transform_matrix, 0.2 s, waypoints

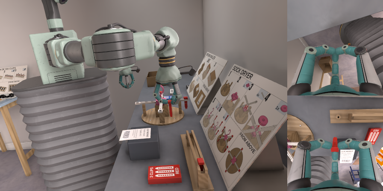R 409 -362 162, 1 0 -100, -78 -62 0, 18, tips 0 -17 132, 14 8 131, -15 8 132. L 347 179 108, 0 0 -100, -16 -99 0, 0, tips 0 8 133, 7 -3 133, -7 -3 133. Base. Camera 138 -1005 431, 24 92 -31, 95 -29 -12
right matrix: 0.624 -0.782 0.007 0.409 -0.782 -0.624 -0.001 -0.362 0.005 -0.004 -1.000 0.162; gripper: 0.018; thumb: 0.000 -0.017 0.132; index: 0.014 0.008 0.131; middle: -0.015 0.008 0.132
left matrix: 0.987 -0.159 0.001 0.347 -0.159 -0.987 -0.003 0.179 0.002 0.003 -1.000 0.108; gripper: 0.000; thumb: 0.000 0.008 0.133; index: 0.007 -0.003 0.133; middle: -0.007 -0.003 0.133
base: 0.000 0.000 0.000

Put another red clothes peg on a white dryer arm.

right matrix: 0.620 -0.785 0.006 0.412 -0.785 -0.620 0.009 -0.283 -0.003 -0.010 -1.000 0.161; gripper: 0.003; thumb: 0.000 -0.015 0.130; index: 0.010 0.006 0.129; middle: -0.010 0.006 0.129
left matrix: 0.987 -0.159 0.002 0.347 -0.159 -0.987 -0.004 0.179 0.002 0.004 -1.000 0.108; thumb: 0.000 0.005 0.131; index: 0.002 -0.001 0.130; middle: -0.002 -0.002 0.131
